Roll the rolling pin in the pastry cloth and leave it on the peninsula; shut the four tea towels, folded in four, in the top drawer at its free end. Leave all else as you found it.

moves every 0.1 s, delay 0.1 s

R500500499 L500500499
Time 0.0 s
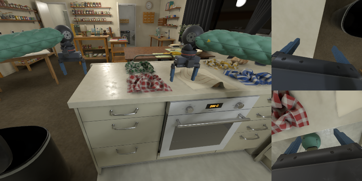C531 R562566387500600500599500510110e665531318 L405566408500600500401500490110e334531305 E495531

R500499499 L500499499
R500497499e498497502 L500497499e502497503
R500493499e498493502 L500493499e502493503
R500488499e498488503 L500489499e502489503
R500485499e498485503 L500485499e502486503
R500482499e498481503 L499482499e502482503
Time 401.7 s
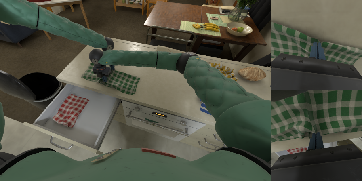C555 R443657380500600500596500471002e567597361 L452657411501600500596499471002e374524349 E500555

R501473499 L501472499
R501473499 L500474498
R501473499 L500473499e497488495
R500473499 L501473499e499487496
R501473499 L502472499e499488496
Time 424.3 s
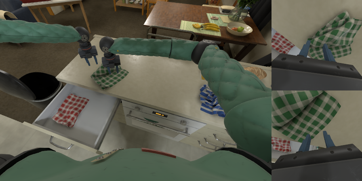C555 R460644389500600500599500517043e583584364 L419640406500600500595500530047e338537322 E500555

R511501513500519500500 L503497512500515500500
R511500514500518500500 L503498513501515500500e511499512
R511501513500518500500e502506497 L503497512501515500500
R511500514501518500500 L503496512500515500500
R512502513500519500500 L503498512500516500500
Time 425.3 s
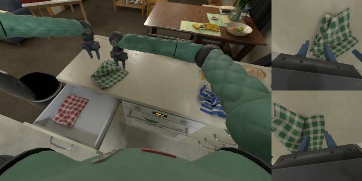C555 R471646405500600500586500449049e589588361 L421637421501600500596499473049e346538330 E500555

R511500513500518500500 L503496512501515501500
R509500511500514500500 L502498509500512501500
R505501505501507500500
hold
hold
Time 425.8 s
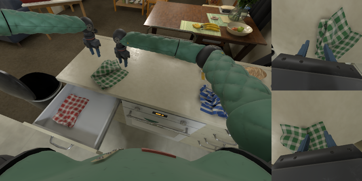C555 R474645411500600500572500431049e590589361 L421636426500600500589500455049e348538332 E500555

hold
hold
hold
L502500499
R502500499
hold
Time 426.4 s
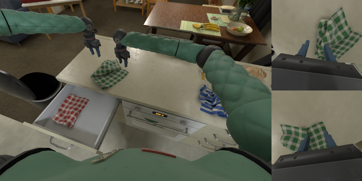C555 R474646411500600500572500431049e590589361 L422636426500600500589500455049e348538332 E500555

R501500499
hold
R501500499500501500500 L502500500500500500496
R501502497500507500500 L506503503500496500500
R501503496500514500500 L512505506500491500491
R501504495500518500500 L515507507500488500500
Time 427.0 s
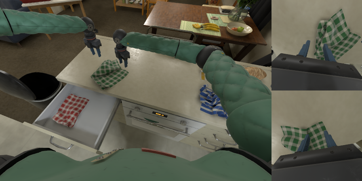C555 R475646410500600500565500424049e591590361 L424637428500600500592500461040e350539334 E500555

R500503495500519500500 L515507507500488500495
R500504495500519500500 L514508507500489500500e517503514
R500504494500519501500 L514507507501489500495e517504514
R501504494500519501500 L514506508501488500500e517506514
R501504494500518500500e496512497 L515507507500489500494e517508514
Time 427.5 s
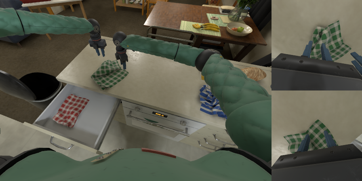C555 R474649408500600500535500406049e591594359 L431642432500600500598500481030e357541340 E500555

R500503495500518500500 L514506508500489500500e518505513
R500505495500518500500 L515508507500489500496e518508513
R500503496500518500500 L515506508501489500500
R500503495500519500500 L514507507500489500494
R501504494500519500500 L514507506500489501500
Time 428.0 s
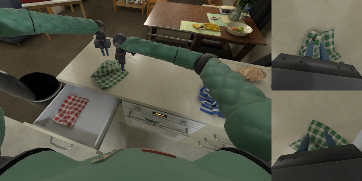C555 R474650406500600500505500400049e590598358 L437644436501600500600499499014e362542344 E500555

R501504495500518500500 L514506507500488501496
R501504495500518500500 L515507508501489500500
R500504495500518500500 L515507508501489500497
R500503495500519500500 L514507507500488500500e520507512
R500504495500519500500e496510496 L515507507500488500495e521506512
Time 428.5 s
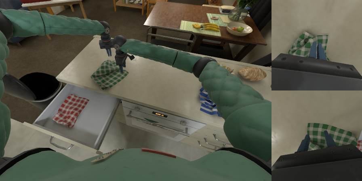C555 R474652404500600499472499404049e590602356 L444648441500600500598500520005e369545349 E500555

R500504495501518500500 L514507508500489500500
R500506494500517500500 L514509507500490500500
R501507496500511500500 L510511507501493500500
R501515497 L508519504
R501517497 L506523503
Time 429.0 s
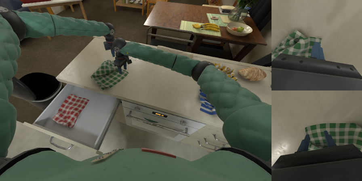C555 R473656402500600499447499415049e589607354 L450653445500600500593500536000e377548353 E500555

R501515498 L505522503e516514507
R501513498 L504516501e513512506
R501510499 L503510499e509511504
R501508499 L501508499e507511503
R501506499 L500506499e507508503
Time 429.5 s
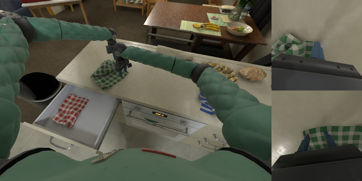C555 R473662402500600499447500415049e589610352 L452662446500600500593500536000e381554355 E500555

R501507498 Le507506503
hold
L501500499
hold
hold
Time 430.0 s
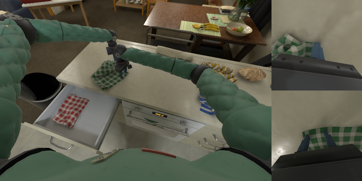C555 R473665402500600499447500415049e589611352 L452664446500600500593499536000e382555355 E500555

R501501499 L501501499
R501502499 L501503499
R501503499 L501503499
R501503499 L501503499
R500503499 L501503499
R500503499 L501503498
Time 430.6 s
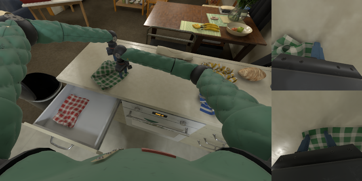C555 R473666402500600499447500415049e589611352 L452666446500600500593499536000e382556355 E500555

R501503499 L501503498
R501504499500500500493 L501503499
L503503503500501500500
R501503499500500501490 L505504507500502500500
R501503499500500501490 L506503510500502500500
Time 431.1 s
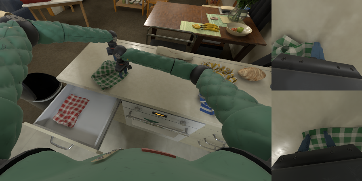C555 R473666402500600500447500415039e589611352 L452666448501600500594499535000e383556356 E500555

R501503499500500500490 L506503510500502500500
L506503510500502500500
R501503499500500500491 L506503510500502501500
L507503510500502501500
R501503499500500500493 L507503510500502500500
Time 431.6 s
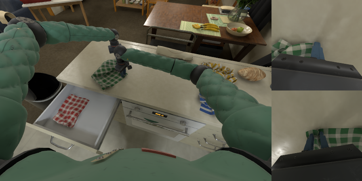C555 R473666402500600500447500415021e589611352 L455666454500600499595500532000e388559359 E500555

L506502510501502500500
R501502499500500500494 L506503509501502500500
L506503509500503500500
R501503499500500500495 L506503510
L506503510501502500500
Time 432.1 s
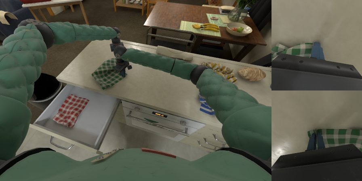C555 R473666402500600500447500415003e589611352 L458666460500600499596500528000e396562361 E500555

L506502509501502500500
L504502505
hold
L501503499
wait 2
L501491498
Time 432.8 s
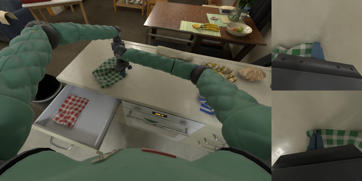C555 R473666402500600500447500415003e589611352 L459666463500600500596500526000e399563362 E500555

L500481497500500500517
L496479495500497500500
L492486493500495500528
L491490491500494500500
L491490491500493501516
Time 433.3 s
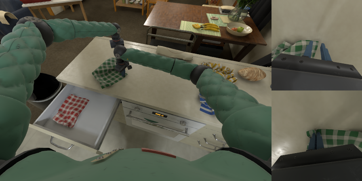C555 R473666402500600500447500415003e589611352 L457659461500600500595500530034e394559360 E500555

L491490491501492501500e492493498
L493490492501494500500e494493499
L495494495500496500500
hold
hold
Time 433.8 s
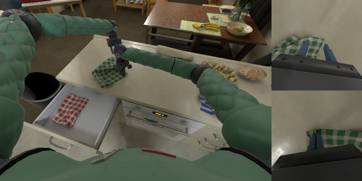C555 R473665402500600500447500415003e589611352 L453652458500600501591500540050e388552358 E500555

hold
L499504494
L497507489500499500500
L496509487
L497509489500498499500
